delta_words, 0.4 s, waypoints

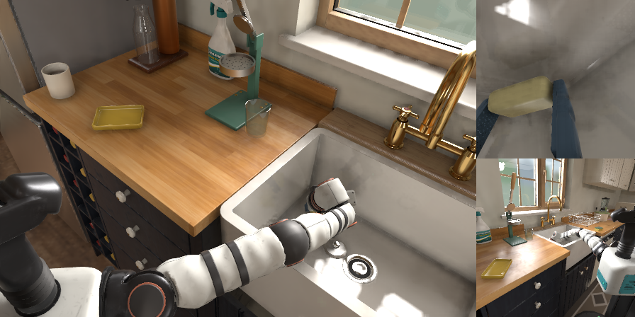R 233 874 746, -7 86 51, -99 0 -13, 71. Camera 1618, 1 67 74, 100 -2 0

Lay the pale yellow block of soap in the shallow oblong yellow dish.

R left 18 up 99 near 8 tipnear 11 cw 2 tipright 8 close 12
